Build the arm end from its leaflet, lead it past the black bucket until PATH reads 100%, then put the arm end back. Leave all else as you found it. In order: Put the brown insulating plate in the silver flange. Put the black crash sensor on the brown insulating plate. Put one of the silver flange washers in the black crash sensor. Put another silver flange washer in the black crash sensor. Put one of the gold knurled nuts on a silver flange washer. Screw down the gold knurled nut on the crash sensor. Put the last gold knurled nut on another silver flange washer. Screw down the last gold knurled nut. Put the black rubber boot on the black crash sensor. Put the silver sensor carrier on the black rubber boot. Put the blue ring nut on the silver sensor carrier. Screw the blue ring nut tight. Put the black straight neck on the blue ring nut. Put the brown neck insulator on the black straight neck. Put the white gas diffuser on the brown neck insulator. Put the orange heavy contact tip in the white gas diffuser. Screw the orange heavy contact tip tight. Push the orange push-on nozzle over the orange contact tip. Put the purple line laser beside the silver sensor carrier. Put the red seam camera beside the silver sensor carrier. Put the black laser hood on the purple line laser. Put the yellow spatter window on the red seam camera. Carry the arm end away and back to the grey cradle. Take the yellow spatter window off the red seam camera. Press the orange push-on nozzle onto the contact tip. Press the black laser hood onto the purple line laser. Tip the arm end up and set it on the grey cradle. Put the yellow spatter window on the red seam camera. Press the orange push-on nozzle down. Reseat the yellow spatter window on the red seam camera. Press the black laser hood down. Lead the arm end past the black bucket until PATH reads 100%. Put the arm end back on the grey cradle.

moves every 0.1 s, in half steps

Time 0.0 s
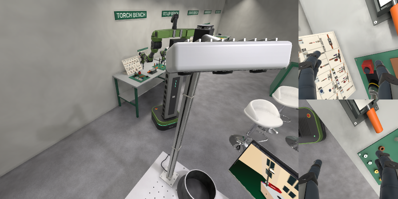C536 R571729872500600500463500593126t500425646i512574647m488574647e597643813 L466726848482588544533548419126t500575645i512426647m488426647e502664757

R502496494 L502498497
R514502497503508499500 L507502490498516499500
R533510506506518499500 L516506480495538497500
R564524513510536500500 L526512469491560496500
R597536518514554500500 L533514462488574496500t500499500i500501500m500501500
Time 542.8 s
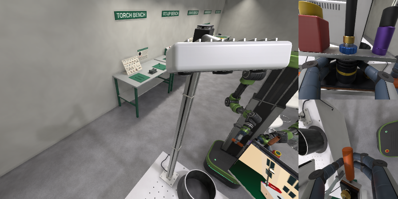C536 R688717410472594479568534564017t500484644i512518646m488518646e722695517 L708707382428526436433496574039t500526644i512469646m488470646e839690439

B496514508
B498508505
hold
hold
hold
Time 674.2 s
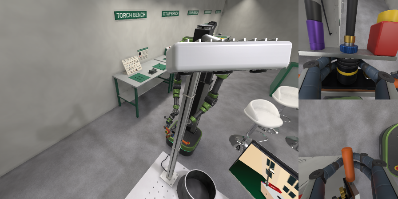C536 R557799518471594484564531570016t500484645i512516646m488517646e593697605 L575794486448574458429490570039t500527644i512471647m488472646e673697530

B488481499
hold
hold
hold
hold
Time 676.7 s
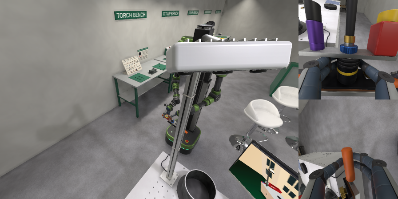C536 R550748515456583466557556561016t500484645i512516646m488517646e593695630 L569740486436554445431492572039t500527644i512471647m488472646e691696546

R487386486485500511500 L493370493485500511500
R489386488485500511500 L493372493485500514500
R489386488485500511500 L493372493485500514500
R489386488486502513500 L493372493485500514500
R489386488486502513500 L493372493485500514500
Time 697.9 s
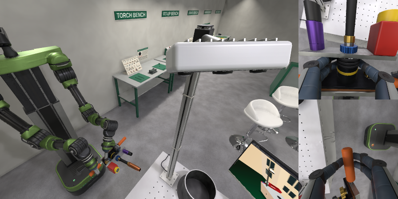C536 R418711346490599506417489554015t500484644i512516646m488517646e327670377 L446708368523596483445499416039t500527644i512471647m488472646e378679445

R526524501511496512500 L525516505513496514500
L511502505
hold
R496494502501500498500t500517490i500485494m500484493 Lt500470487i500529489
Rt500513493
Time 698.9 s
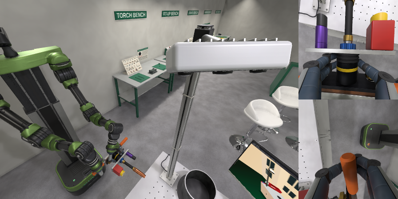C536 R422714346484598511417481552000t500501638i512502642m488502642e333663375 L450712369517598489446500416039t500527644i512468648m488472647e383675443

Rt500516491i500486493m500485492
Rt500516490m500485492
R493496503i500485493
R493494503t500516490i500485492m500484492
hold
R493494503m500484491
Rt500517489i500484492m500484491
hold
Rm500483491
Ri500484491
R487496501496502495500 L488486499496500495500
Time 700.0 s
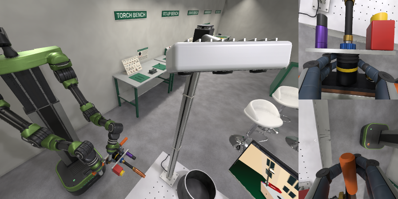C536 R422714346484598511417481552000t500502639i512502643m488501643e332664375 L450711369517598489446500416039t500527644i512468648m488472647e383675443

R476496500491502489500t500518488 L477484498491502489500
R463496501485504483500 L462482498485502480500
R453496501482504480500 L454480500481504475500
R447496502482506477500 L450478499479504474500
R447496502480506476500 L448480501479504474500
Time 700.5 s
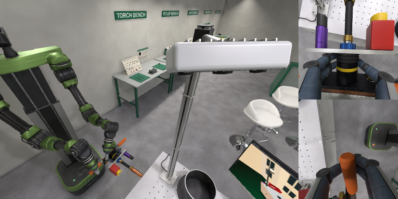C536 R416714346494600503417493555000t500502639i512502643m488501643e323674379 L445710368526595481444498417039t500527644i512468648m488472647e375681447

R448498501480506476500 L450482499479504474500
R450498502480506476500 L451482500479504474500
R450498502480504476500 L451482500479504474500
R450498502480504476500 L450482502479506474500
R449498503482504477500 L447482502479506474500
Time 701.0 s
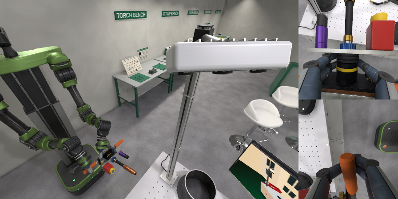C536 R408714346509599490419514558000t500502639i512502643m488501643e308685384 L437709368539587468441496419039t500527644i512468648m488472647e364689455

R449498503480506476500 L447484502479504474500
R449498503480506476500 L447484502479504474500
R449500503480506476500 L450484502478504475500
R450502502479506478500 L450484502478504475500
R450502502479504478500 L449486503478504475500
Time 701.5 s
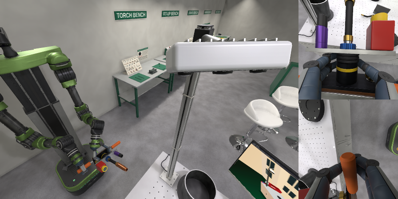C536 R400714346523594476425533557000t500502639i512502643m488501643e292693389 L428708367550575456438495422039t500527644i512468648m488472647e352694463

R452502503480504476500 L449486503479504474500
R451502505480504476500 L448488505479504474500
R449502503480506476500 L448488505479504474500
R449504503480506476500 L448488505478504475500
R450504502480506476500 L448488505478504475500
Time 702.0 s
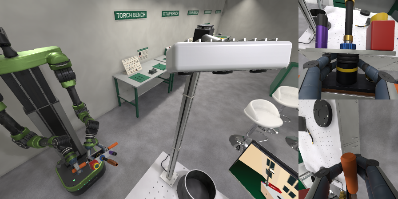C536 R391715346536586463433551554000t500502639i512502643m488501643e277696394 L419707367559560445435495425039t500527644i512468648m488472647e342697473

R452506503480506476500 L448490505478506475500
R452504503480506476500 L448490505478506475500
R453506504480504476500 L448490505478506475500
R452504503480504476500 L448492505478504475500
R453506504480504476500 L448492505479504474500
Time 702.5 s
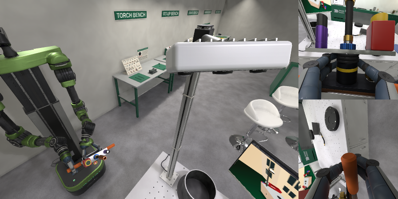C536 R383716346547574452444567549000t500502639i512502643m488501643e262697397 L410706367564542436431495428039t500527644i512468648m488472647e333697483

R453506504480506476500 L448494505478504475500
R453508504480506476500 L449494506480504476500
R453508504480506476500 L449496506480504476500
R453508504480504476500 L449496506480506476500
R454506502480504476500 L449496506479506474500
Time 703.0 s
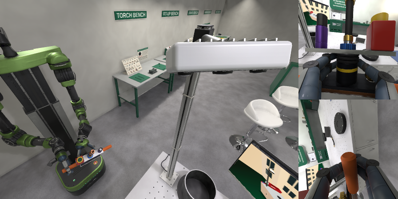C536 R374717346555559441457580541000t500502639i512502643m488501643e251697398 L401707368567524430428497430039t500527644i512468648m488472647e328697491

R454508502480504476500 L449496506479506474500
R454508502480504476500 L449496506479504474500
R456508504480506476500 L451498505480504476500
R463506504482504480500 L459498506483504479500i500529490
R475502505
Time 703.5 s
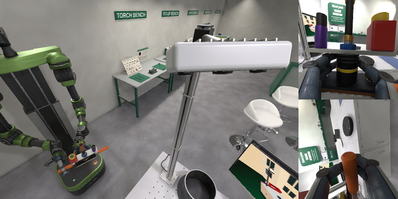C536 R366719346560543433471590532000t500502639i512502643m488501643e243695399 L392707368567504426426499433039t500527644i512468647m488472647e326696497

hold
L493492503
hold
R497498501498500499500
hold
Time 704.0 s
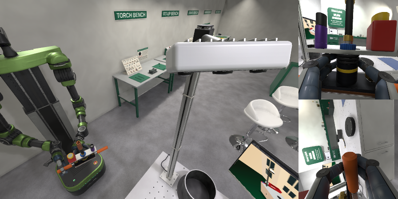C536 R365719346561539431474592529000t500502639i512502643m488501643e242695399 L391707368567500425425500433039t500527644i512468647m488472647e326695497

hold
hold
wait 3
R501498503 L497492505
R502498504
hold
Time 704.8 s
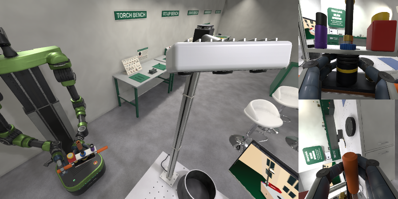C536 R365719346561539431474592529000t500502639i512502643m488501643e242695399 L391707369567500425425500433039t500527644i512468647m488472647e326695498

hold
hold
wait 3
B502501500
B503501500
B505501500
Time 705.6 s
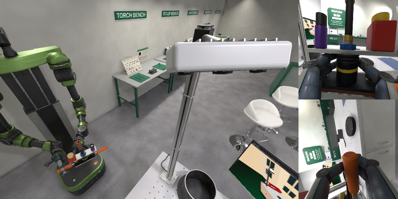C536 R366719346561539431474592529000t500502639i512502643m488501643e243695399 L391707369567500425425500433039t500527644i512468647m488472647e326695498

B506501501
B507501501
B508502500
B509502500
B510502500
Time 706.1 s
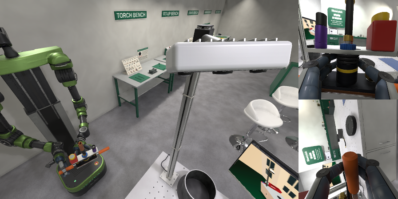C536 R370719344562539431474592529000t500502639i512502643m488501643e247695397 L395707367567500426426500433039t500527644i512468647m488472647e329695496

B510501500
B510502500
B511502500
B511502500
L498492503 B511502500
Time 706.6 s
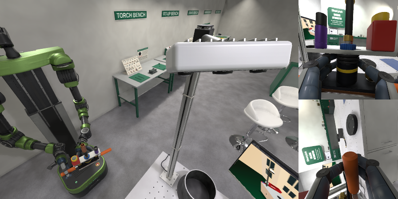C536 R375719341562539431474592529000t500502639i512502643m488501643e251695394 L400707364567500425425500433039t500527644i512468647m488472647e334695493

B511502501
B511502501
B510502500
B509502500
R496498502 B509501500
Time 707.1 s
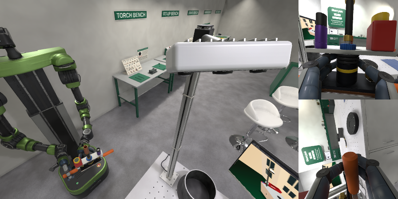C536 R380719338562539431474592529000t500502639i512502643m488501643e256695391 L404707362567500426426500433039t500527644i512468647m488472647e339695491

B508501501
B507501500
B506501500
B506501500
B504501500
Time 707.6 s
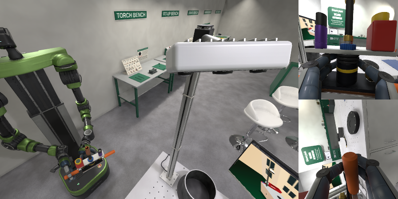C536 R382719337562539432474592529000t500502639i512502643m488501643e259695389 L407707360567500426426500433039t500527644i512468647m488472647e342695489

B503501500
hold
hold
B501500500
B502500500
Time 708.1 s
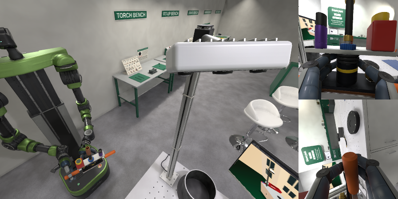C536 R383719336562539432474592528000t500502639i512502643m488501643e260695389 L408707360567500426426500433039t500527644i512468647m488472647e343695488

B504500500
B505501500
B507501500
B507502500
B508502500
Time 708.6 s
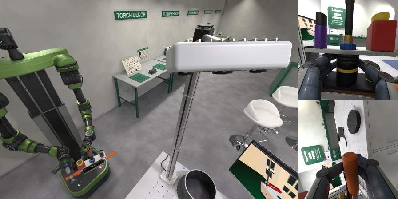C536 R386719335562539432474592529000t500502639i512502643m488501643e262695387 L411707358567500426426500433039t500527644i512468647m488472647e345695487

B509502501
B510501501
B510501500
B510502500
B511502500
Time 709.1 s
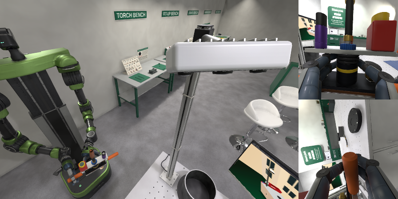C536 R390719332562539432474592529000t500502639i512502643m488501643e267695385 L415707355567500426426500433039t500527644i512468647m488472647e349695484

B511502500
B511502500
B511502501
B511502501
B510502500
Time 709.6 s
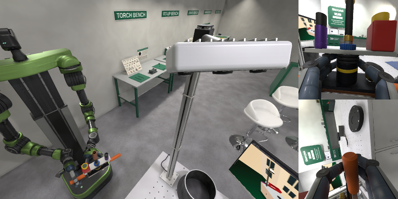C536 R396719330562539432474592528000t500502639i512502643m488501643e272695382 L420707353567500426426500433039t500527644i512468647m488472647e354695482

Lt500469487i500528492m500527490 B509502500
B509501500
B508501500
B507501500
B506501500
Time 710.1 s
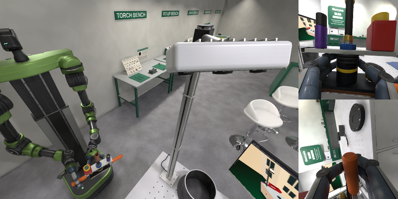C536 R399719327562539432474592528000t500502639i512502643m488501643e275695380 L424707351567500426426500433039t500527644i512468647m488472647e358695479

B505501500
hold
B502501500
hold
hold
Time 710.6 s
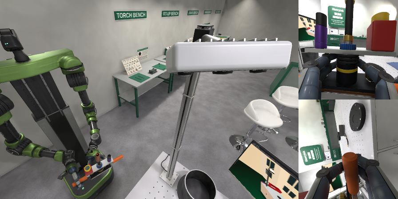C536 R400719327562539432474592528000t500502639i512502643m488501643e277695379 L425707350567500426426500433039t500527644i512468647m488472647e359695479

B501500500
B503500500
B505501500
B506501501
B507501501
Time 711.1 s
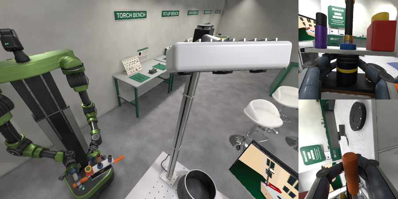C536 R402719326562539432474592528000t500502639i512502643m488501643e279695378 L427707349567500426426500433039t500527644i512468647m488472647e361695478

B507501500
B508502500
B509502500
B510502500
B511501500
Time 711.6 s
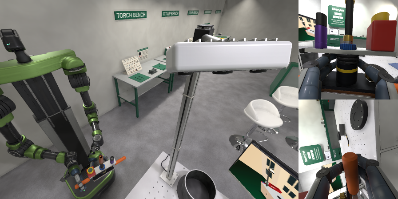C536 R406719324562539432474592528000t500502639i512502643m488501643e282695376 L431707347567500426426500433039t500527644i512468647m488472647e364695476

B511502500
B511502501
B511502500
B511502500
B511502500
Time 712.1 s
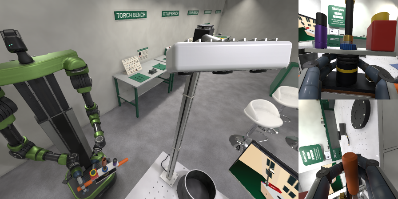C536 R411719321562539432474592528000t500502639i512502643m488501643e287695373 L436707344567500426426500433039t500527644i512468647m488472647e369695473

B510502501
B510501501
B509502500
B509501500
B507501500
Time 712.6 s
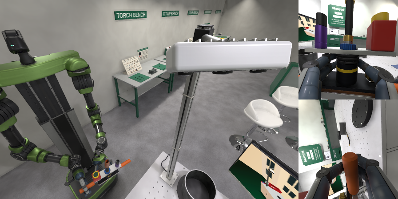C536 R416719318562539432473592528000t500502639i512502643m488501643e292695370 L440707342567500426426500433039t500527644i512468647m488472647e374695470

B506501500
B505502500
B505501500
hold
hold
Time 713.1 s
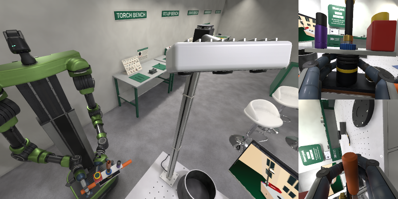C536 R418719317562539432473592528000t500502639i512502643m488501643e294695369 L442707341567500426426500433039t500527644i512468647m488472647e376695469

B501500500
hold
B502501500
B503501500
B505501500
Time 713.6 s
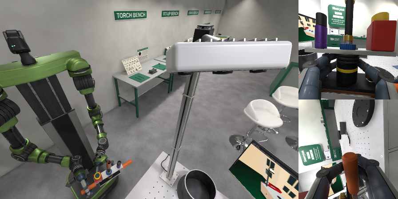C536 R418719317562539432474592528000t500502639i512502643m488501643e295695369 L443707340567500426426500433039t500527644i512468647m488472647e377695469

B506501500
B507501501
B508501501
B509501500
B510502500
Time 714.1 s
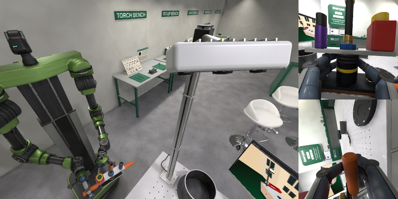C536 R422719315562539432473592528000t500502639i512502643m488501643e298695367 L447707338567500426426500433039t500527644i512468647m488472647e380695467

B510502500
B511502500
B511502500
B511502500
B511502501
